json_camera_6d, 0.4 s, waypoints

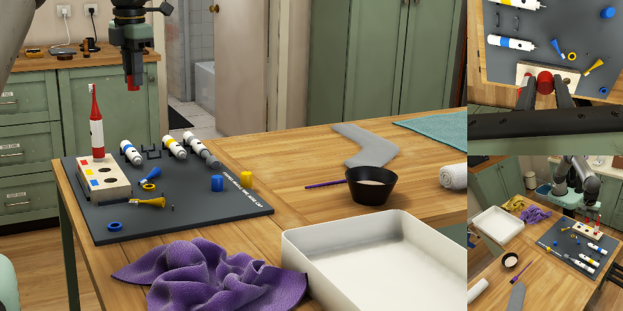R -217 -167 1306, 1 94 34, 62 27 -74, 25. Base. Camera 524, 0 -94 -34
{"arm": {"position": [-0.217, -0.167, 1.306], "rotation": [0.788, -0.214, 0.577, 0.616, 0.266, -0.742], "gripper": 0.025}, "base": [0.000, 0.000, 0.000]}

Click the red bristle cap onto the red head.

{"arm": {"position": [-0.282, -0.199, 1.299], "rotation": [0.934, -0.127, 0.334, 0.357, 0.315, -0.879], "gripper": 0.000}, "base": [0.000, 0.000, 0.000]}
